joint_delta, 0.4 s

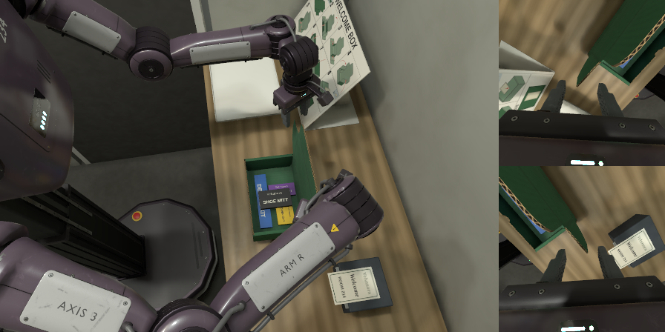R joints 65 34 -75 67 -77 -17 63, 568 -204 1017, 5 7 -100, 82 -57 0, 50. L joints 38 -6 2 55 -69 -92 6, 594 102 1018, 4 -7 -100, -90 -43 0, 50. Torso joints 946. Base. Camera 404 -370 1775, 5 42 -91, 98 -19 -3

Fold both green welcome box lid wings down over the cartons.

R474487467480557498487481 L479541411481562593486481 B500500500
